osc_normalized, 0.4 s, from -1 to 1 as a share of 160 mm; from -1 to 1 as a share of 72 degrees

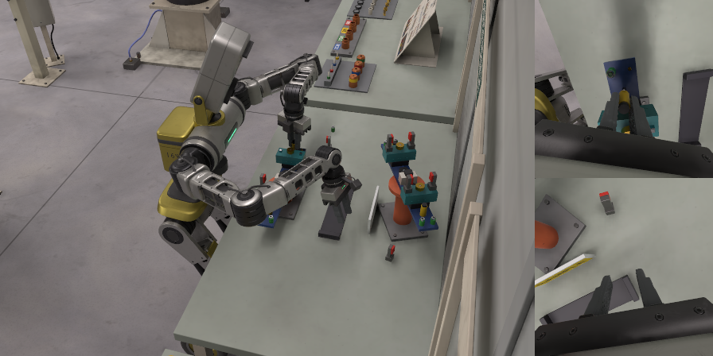R 521 -146 974, 27 -8 -96, -25 -97 1, 38. L 283 145 988, -1 0 -100, 93 -38 -1, 16. Base. Camera 743 -1414 2206, -26 72 -64, 95 30 -5

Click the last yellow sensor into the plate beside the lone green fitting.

[0.604, -0.109, -0.215, -0.025, -0.079, -0.074, 0.31, 0.000, 0.000, 0.000, 0.000, 0.000, 0.000, 1.00, 0.000, 0.000, 0.000]
